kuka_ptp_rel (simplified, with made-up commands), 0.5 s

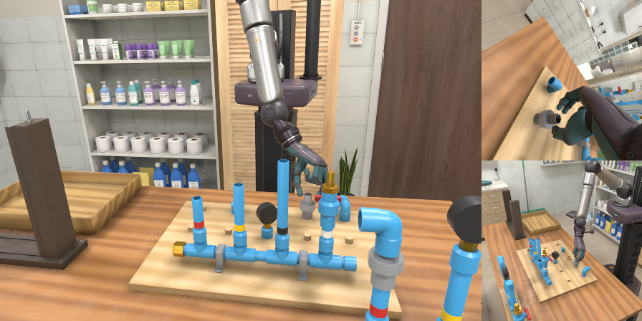R joints -10 58 13 101 -74 -21 -6, 513 264 833, 35 1 -94, -3 100 0, 32, tips 15 23 124, 24 70 125, 6 70 125, -10 40 66, -21 39 59. Torso joints 754. Base. Camera 1358 402 1243, -87 -35 -35, -36 93 -3

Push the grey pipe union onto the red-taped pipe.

PTP_REL {A1 -0.36, A2 1.16, A3 -0.41, A4 -0.49, A5 1.57, A6 -0.44, A7 -1.69}
GRIP(15.5)
SET_thumb({thumb_x 0.1, thumb_y 5.6, thumb_z 0.1})
SET_index({index_x 0.0, index_y -7.3, index_z 0.1})
SET_middle({middle_x 0.0, middle_y -7.4, middle_z 0.0})
